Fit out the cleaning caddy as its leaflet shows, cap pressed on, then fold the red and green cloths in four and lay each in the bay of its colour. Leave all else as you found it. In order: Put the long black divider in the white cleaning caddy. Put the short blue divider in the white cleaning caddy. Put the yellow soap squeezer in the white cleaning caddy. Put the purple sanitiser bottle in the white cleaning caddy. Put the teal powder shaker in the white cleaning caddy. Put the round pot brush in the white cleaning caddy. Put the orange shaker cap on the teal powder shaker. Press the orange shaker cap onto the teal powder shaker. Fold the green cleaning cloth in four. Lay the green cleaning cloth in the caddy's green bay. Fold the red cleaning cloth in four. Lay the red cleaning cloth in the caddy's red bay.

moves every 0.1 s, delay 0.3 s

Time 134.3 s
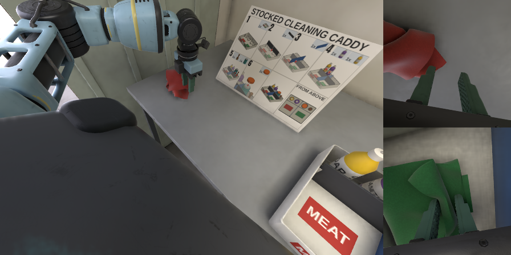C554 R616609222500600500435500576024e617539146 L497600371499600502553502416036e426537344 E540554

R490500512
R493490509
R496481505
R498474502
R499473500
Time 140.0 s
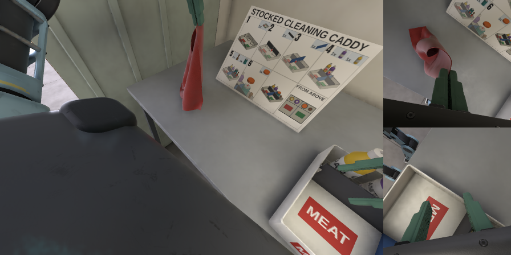C554 R575576275458588522516483597052e622523191 L508536362525595521588487455002e425515340 E540554

R477499534501514510503e494499525 L520485484499491496500
R477499534501514510500e493499525 L521489483498491496500
R477500534501515510503e492499525 L521493483498491495500
R476499534501515510500e491499525 L520496484498491495500
R476498534501515510503e489497526 L519498485498491496500e513490497
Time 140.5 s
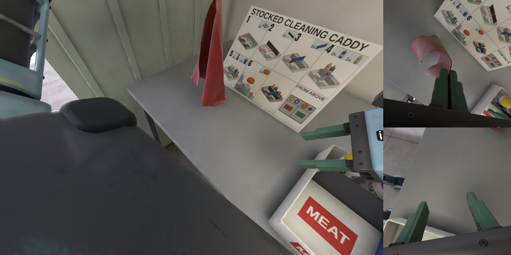C554 R563575292451580534542487590059e620524203 L516524356529592525593479468002e432509339 E540554

R477500534500515510500e487495527 L516502487498493497500
R480499532501514509500 L513504489499496498500
R488500519501509505500 L511508492499497499500
R496499507 L510509492499498499500
L509510492499498499500
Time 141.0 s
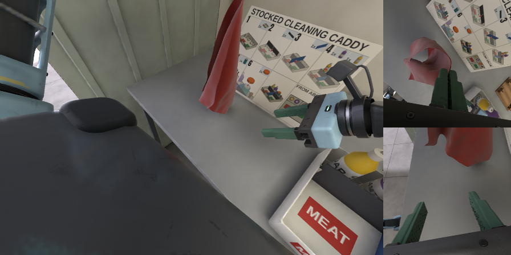C554 R550574311448570549566497575065e614522217 L527522347532591527595471484002e440505338 E540554

L507511493499497499500
L507512494
L506512495499498500500
L504507497
hold
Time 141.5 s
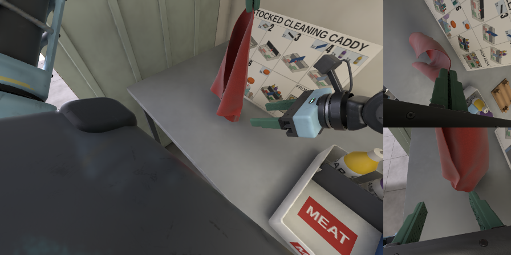C554 R547574316448567554572500569065e612521221 L532527343532591527595469490002e443505338 E540554

L500500500
hold
hold
hold
hold
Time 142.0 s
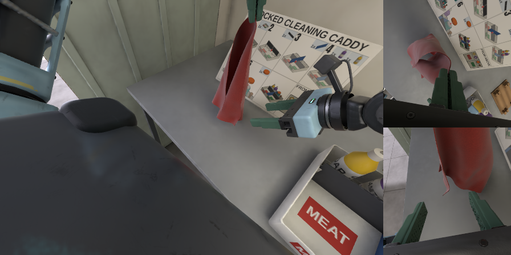C554 R547574316449567554572500569065e612521221 L534531342532591527595469491002e445506339 E540554

hold
hold
hold
hold
hold
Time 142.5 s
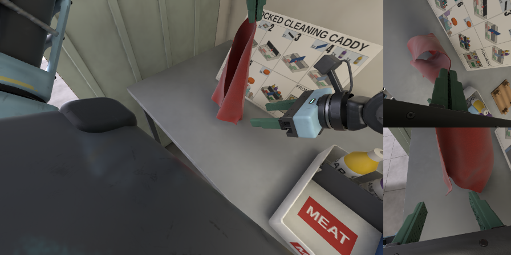C554 R547574316449567554572500569065e612521221 L534531342532591527595469491002e445506339 E540554

hold
hold
hold
hold
hold
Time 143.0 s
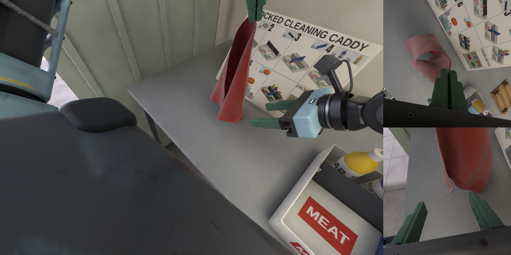C554 R547574316449567554572500569065e612521221 L534531342532591527595469491002e445506339 E540554

hold
hold
hold
hold
R497511505505497506500
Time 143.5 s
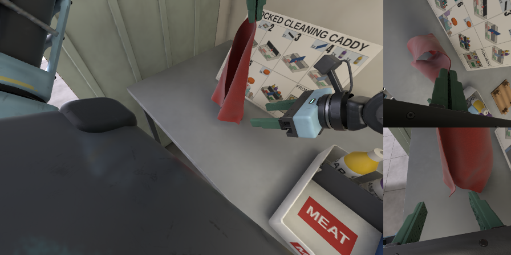C554 R547574316449567554572500569065e612521221 L534531342532591527595469491002e445506339 E540554

R493521511509494511500
R493525513511494513500
R492522513511494512500
R490520512509496510500
R488516512506497506500
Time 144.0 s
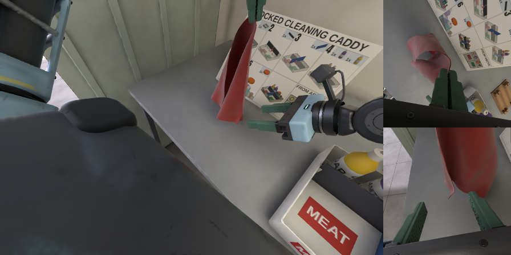C554 R546579318441559555569501573065e614532221 L534531342532591527595469491002e445506339 E540554

R487512512503499503500
R486510512
R485510513
R486509511
R491505507
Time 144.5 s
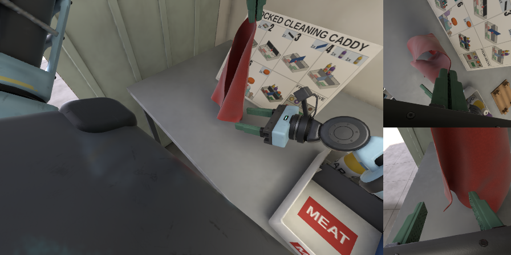C554 R540589325430542557563500577065e611557224 L534531342532591527595469491002e445506339 E540554

hold
R500500500
hold
hold
R500500500500500500460
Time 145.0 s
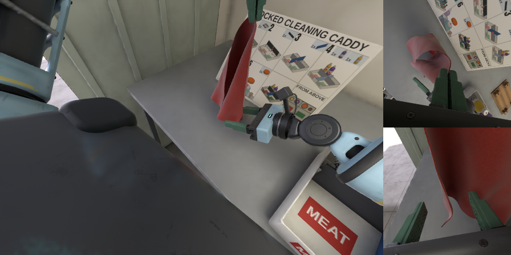C554 R535592329430542557564500577065e607559229 L534531342532591527595469491002e445506339 E540554

R500500500500500500460
R500500500500500500460
R500500500500500500460
hold
hold
hold
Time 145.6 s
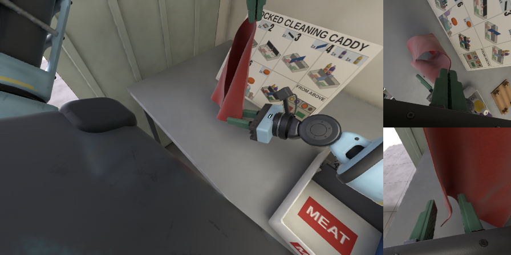C554 R535592329430542558564500577019e607559229 L534531342532591527595469491002e445506339 E540554

hold
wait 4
R513491497496501494500 L500500505498495500500
R526481494492503488500e510445498 L501500511496491500500
R531476493490504486500 L501500513495490500500
R529477492489504486500 L501500513495490500500
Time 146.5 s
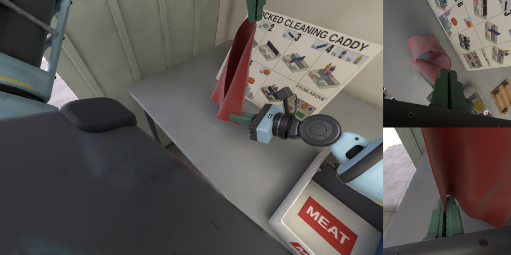C554 R535592329430542558564500577002e607559229 L534531342532591527595469491002e445506339 E540554

R531476493490504485500 L501500513495489500500
R531476493490504485500 L501501512495489500500
R529476493490504486500 L501502512496490500500
R527474494490504486500 L501502513496490500500
R524473495490504486500 L501503513495489500500e505499499
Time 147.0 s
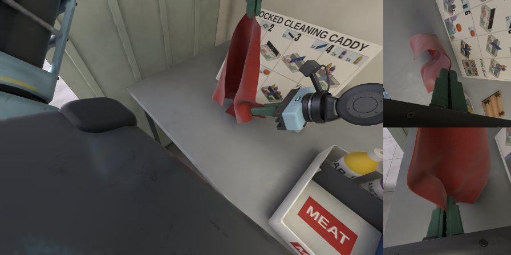C554 R552579325449569552569496573002e610526227 L534531349527593523594470514002e448507339 E540554

R522473495490504485500e483464503 L501504513495489500500e505497498
R519473495490504485500e480466505 L501504513496490500500e506500499
R517471496490504486500e479470506 L501506512496490500500
R516472497490504486500 L501508512496489500500
R515470497490504486500 L501508513496489500500
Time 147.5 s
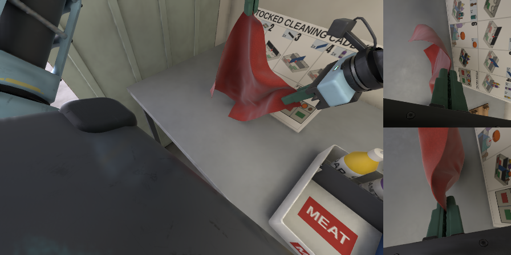C554 R564566322470586541572492569002e604511227 L535532355523595520590472533002e450506338 E540554

R513471497490504486500 L501509513496489501500
R513469497491504485500 L501508513496489501500
R513469497491504485500 L501509513496490500500
R512471498491503487500 L501508512497490500500
R507482499494502492500 L501505507498494500500
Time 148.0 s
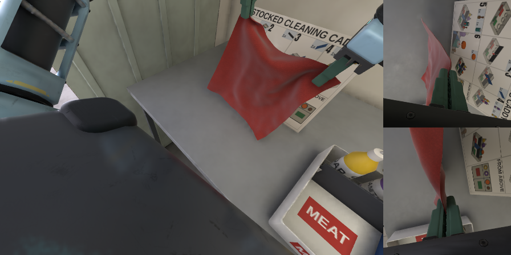C554 R572550320497597525574485565002e592498231 L535536362518597517582476552002e454508339 E540554

Re490495503
hold
hold
hold
hold
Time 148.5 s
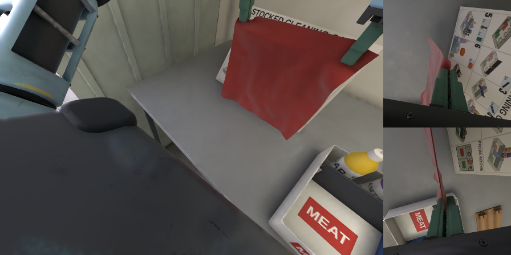C554 R577539319515598513574480564002e581492236 L536539366516598514574479564002e457510339 E540554

L500501501500499501500
hold
L500500500
hold
hold
